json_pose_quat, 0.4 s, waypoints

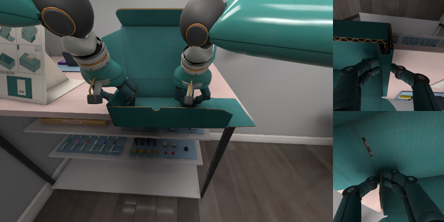R 536 -69 820, 42 -5 -91, 17 98 3, 0, tips 0 -21 144, 12 -6 141, -12 -6 143. L 514 140 837, 42 0 -91, 2 100 1, 17, tips 0 9 141, 12 -27 147, -12 -25 146. Base. Head 0 38. Camera 193 -1 1047, 79 0 -62, 0 -100 0
{"right": {"position": [0.536, -0.069, 0.820], "rotation": [0.216, 0.087, 0.972, -0.005], "gripper": 0.000, "thumb": [0.000, -0.021, 0.144], "index": [0.012, -0.006, 0.141], "middle": [-0.012, -0.006, 0.143]}, "left": {"position": [0.514, 0.140, 0.837], "rotation": [0.213, 0.010, 0.977, 0.003], "gripper": 0.017, "thumb": [0.000, 0.009, 0.141], "index": [0.012, -0.027, 0.147], "middle": [-0.012, -0.025, 0.146]}, "base": [0.000, 0.000, 0.000], "head": [0.000, 0.664]}

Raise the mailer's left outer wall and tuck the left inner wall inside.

{"right": {"position": [0.534, -0.071, 0.803], "rotation": [0.210, 0.087, 0.974, -0.004], "thumb": [0.000, -0.011, 0.142], "index": [0.012, -0.010, 0.142], "middle": [-0.012, -0.008, 0.142]}, "left": {"position": [0.516, 0.147, 0.835], "rotation": [0.212, 0.007, 0.977, 0.008], "gripper": 0.000, "thumb": [0.000, 0.002, 0.138], "index": [0.012, -0.008, 0.141], "middle": [-0.012, -0.006, 0.141]}}
